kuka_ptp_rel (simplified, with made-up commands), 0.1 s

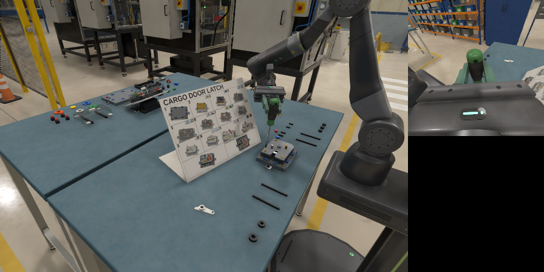R joints -1 35 89 58 108 -134, 386 148 222, -55 80 -24, 83 56 0, 32. Torso joints 487. Base. Camera 141 887 553, 51 -69 -52, -80 -60 2

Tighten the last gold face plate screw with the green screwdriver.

PTP_REL {A1 -0.02, A2 0.45, A3 0.15, A4 -0.15, A5 -0.33, A6 -0.52}
GRIP(0.0)
